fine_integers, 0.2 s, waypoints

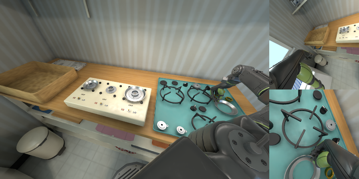R 137 -744 879, -50 12 -86, 84 -19 -51, 0, tips 14 41 124, 24 51 125, 6 52 124, -10 40 62, -21 40 56. L 302 387 1290, 0 0 -100, -100 0 0, 96, tips 15 12 123, 21 -106 124, 4 -106 125, -13 -107 122, -28 -104 102. Base. Head -32 43. Camera 89 -44 1361, 62 -38 -68, -52 -85 0
13707,-74409,87932,-20986,-16666,4601,0,1450,4142,12372,2370,5093,12478,598,5162,12382,-974,4030,6186,-2077,3968,5588,30160,38720,128980,-22214,22210,-14,9600,1503,1197,12309,2111,-10565,12424,395,-10618,12530,-1256,-10691,12154,-2814,-10438,10222,0,0,0,-5503,7502

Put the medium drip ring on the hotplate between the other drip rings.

13653,-74403,87879,-20972,-16651,4613,0,2179,8419,9616,1784,2986,11274,446,3331,11199,-980,4036,6008,-2057,4015,5455,30164,38668,128996,-22218,22214,-4,9600,1502,1197,12309,2111,-10564,12424,395,-10618,12530,-1256,-10691,12154,-2814,-10437,10222,7,0,1,-5499,7501
